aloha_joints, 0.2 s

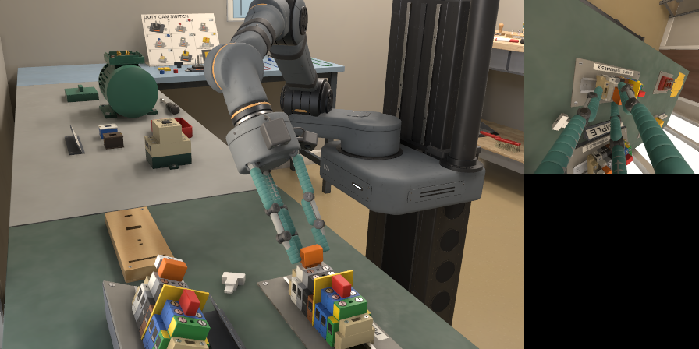R joints 44 -91 41 73 24 61 -48, 431 383 75, -14 59 -80, -81 40 43, 37. Torso joints 576. Base. Camera 756 975 437, -37 -86 -35, -92 40 1
[0.772, -1.587, 0.710, 1.270, 0.415, 1.057, -0.843, 0.29, 0.576, 0.000, 0.000, 0.000]

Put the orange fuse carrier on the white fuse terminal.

[0.732, -1.558, 0.746, 1.258, 0.378, 1.069, -0.818, 0.17, 0.575, 0.000, 0.000, 0.000]
